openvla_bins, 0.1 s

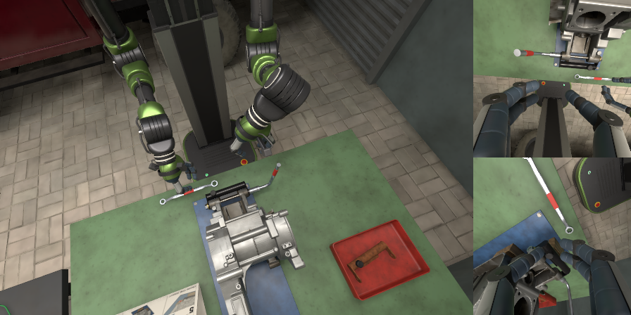R -162 85 796, 32 47 82, 11 -88 46, 24, tips 0 -21 145, 12 20 147, -12 20 147. L 45 -22 664, 5 44 90, -95 31 -10, 40, tips 0 29 146, 12 -28 147, -12 -28 147. Base. Camera 1682, -5 -44 -90

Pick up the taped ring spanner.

127 128 128 128 128 128 49 128 128 128 128 128 128 128 128 128 127 128 128 128 128 128 81 128 128 128 128 128 128 128 128 128 128 108 128
